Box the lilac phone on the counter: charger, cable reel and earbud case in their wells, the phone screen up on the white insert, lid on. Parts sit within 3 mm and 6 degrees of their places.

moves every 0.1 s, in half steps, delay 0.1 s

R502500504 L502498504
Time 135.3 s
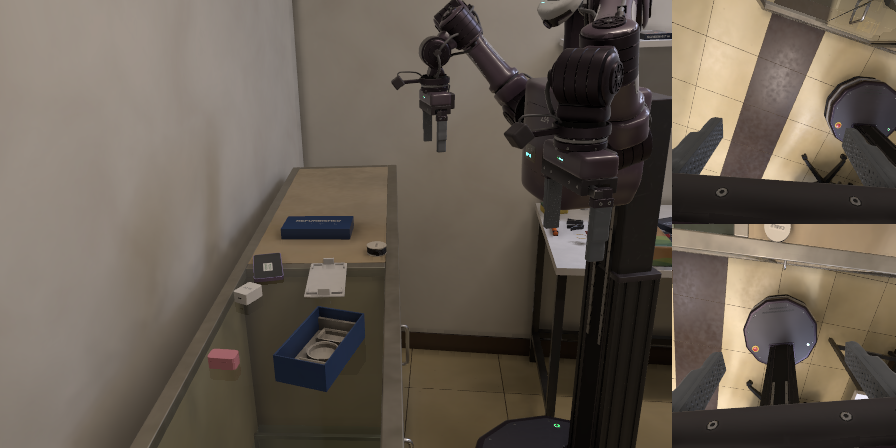C520 R554589610500600500489500599110e579520681 L574584442500600500489500599110e617511520

B502503498
B507509494
B513519488
B519528483
B525536478
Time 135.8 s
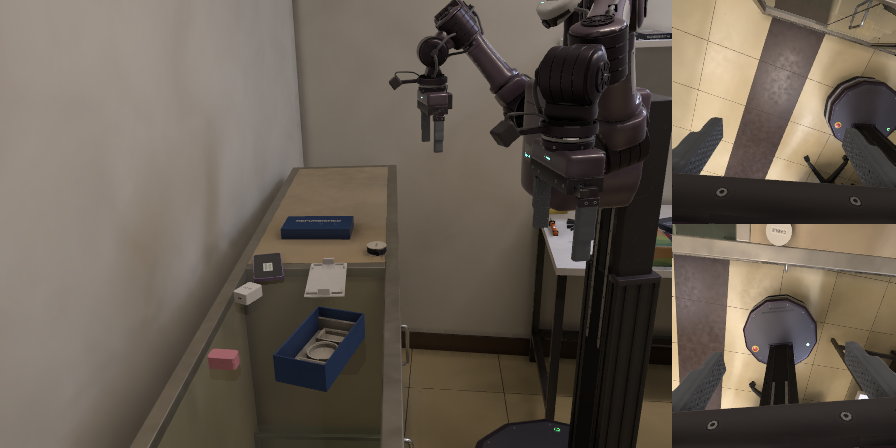C520 R550589607500600500492500600110e577520675 L565583438500600500492500600110e610511513

R500500491 B531542474
B534547470
B536550468
B538551467
B538551467
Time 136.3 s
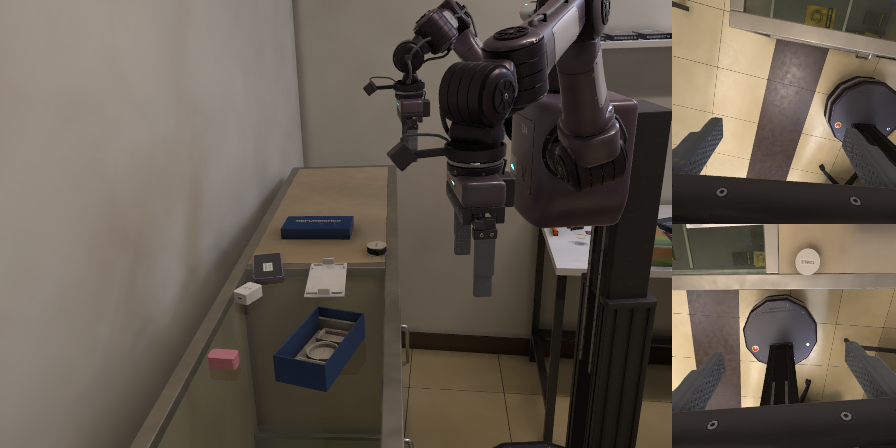C520 R535589590500600500502500600110e571520659 L533585421500600500502500600110e589511495

B536549468
B534546470
B530542473
B525536477
B520528482
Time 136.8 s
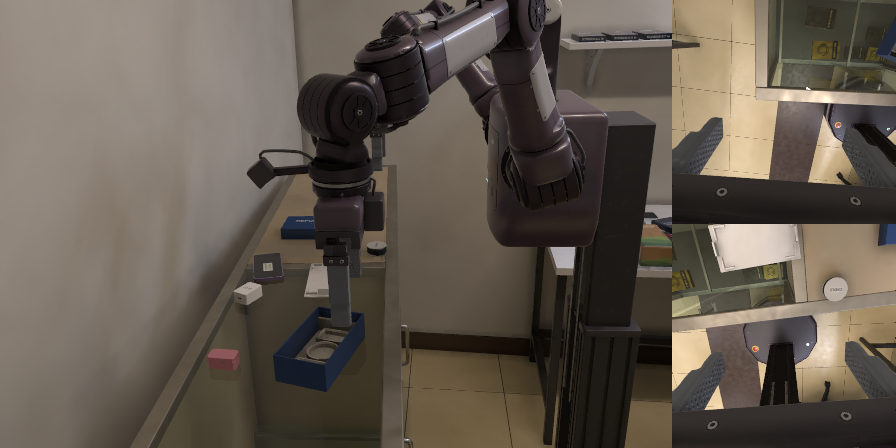C520 R517589576500600500514500599110e561520641 L495585409500600500514500599110e559510475

B514520487
B508511493
hold
hold
hold
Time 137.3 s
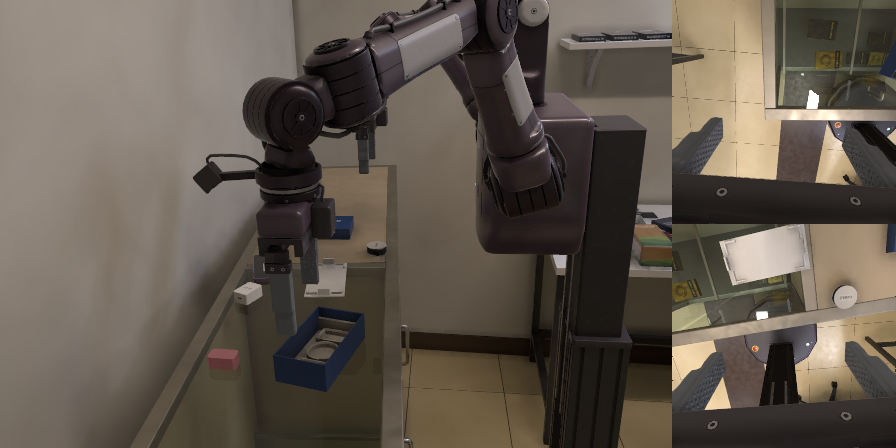C520 R513589573500600500517500599110e557520635 L485584406500600500517500599110e548510469

L502500499
hold
hold
hold
hold
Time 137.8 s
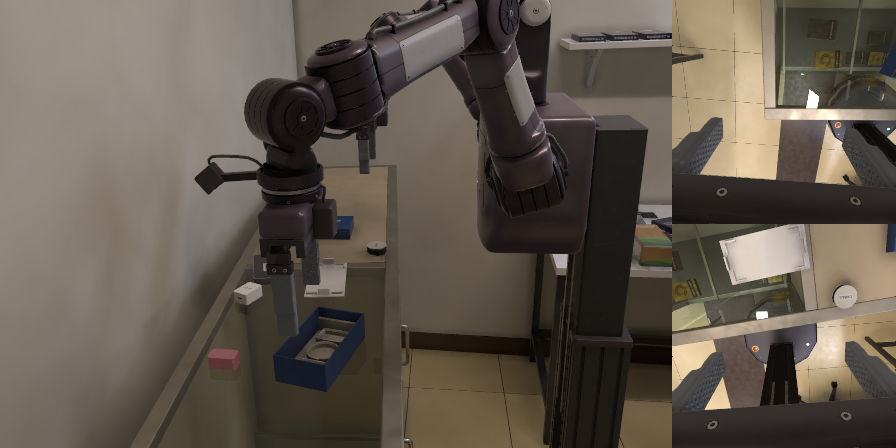C520 R512589572500600500517500599110e557520634 L484585406500600500517499599110e548511468

hold
R507506508500494500460 L494490510495498498462
R504516511500486500460e506498503 L479482516490496494500
R502530520500476500460e519492506 L462470527481494490500
R503540526500468500500e524492510 L448460538469494485500
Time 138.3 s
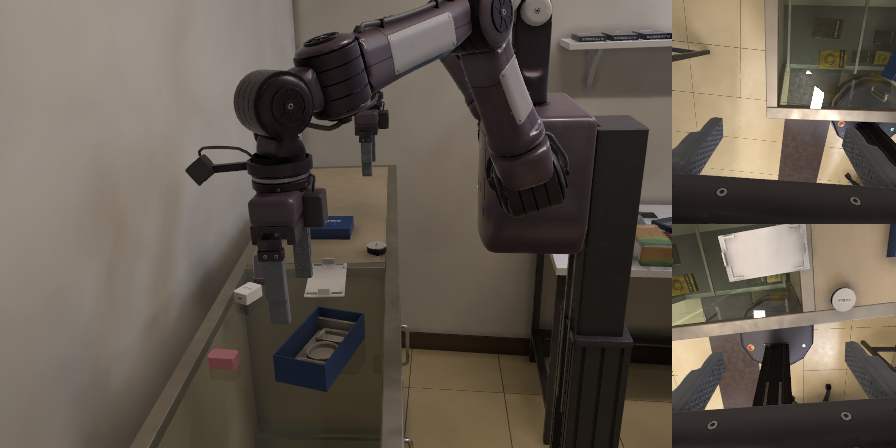C520 R513592575500600501506499600102e559519635 L480581409505600492514507599099e543511474

R507544530498464501466e516500516 L431450549452500474500
R508544532498462501500 L417446557438508461500
R506546533500462500500 L411450558432522450500
R505548529500462500500 L412454552431532440500
R507546526500462500500 L421454547433536432500
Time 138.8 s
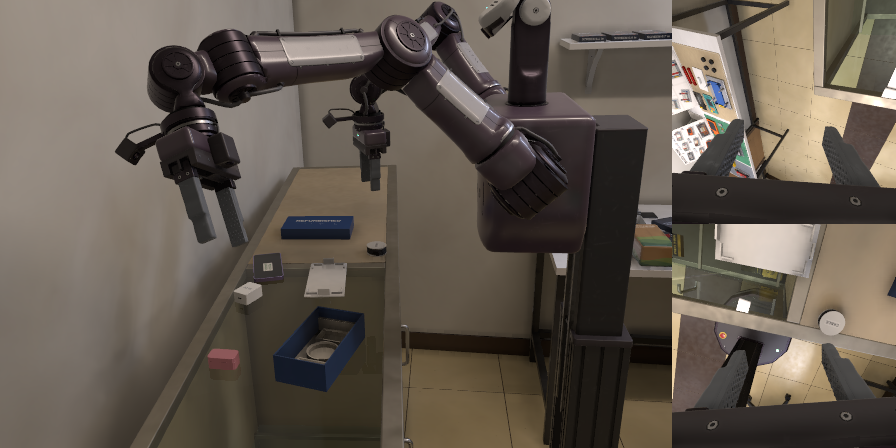C520 R513606583500600500471500596068e561522641 L457567423534571438539549578072e516531504

R509544525501462502500 L432452551438534424500
R512544526501462502500 L442452557438526420500
R510542527500462500500 L447454565435516422500
R506544528500464500500 L451460572424506432500e468626479
R506546528500464500500 L457466571417498443500e474614457
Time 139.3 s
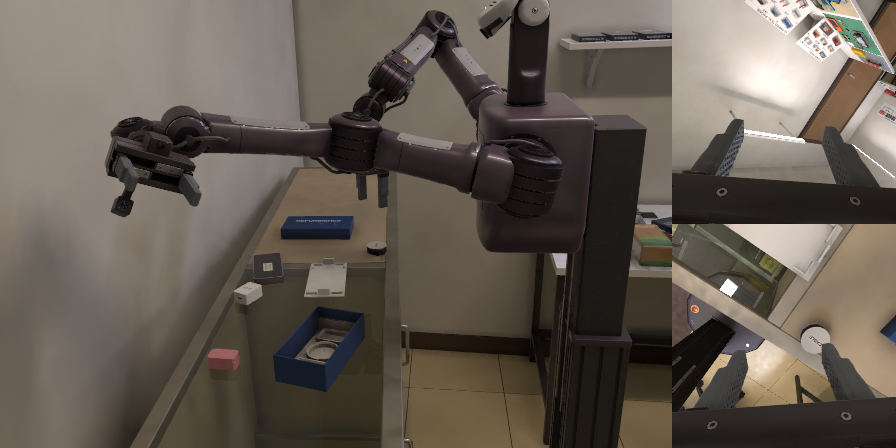C520 R515618591500600500438500579068e561527647 L439556441542491410585538536072e503568512

R505546527500462500500 L465470569410494456500
R507544526500462500500 L474474569405494467500
R509544525500462500500 L478480573403496473500
R508544527501462502500e488538525 L479484579403496476500
R506544528501464502500e487546530 L481492583405500481500e502540428
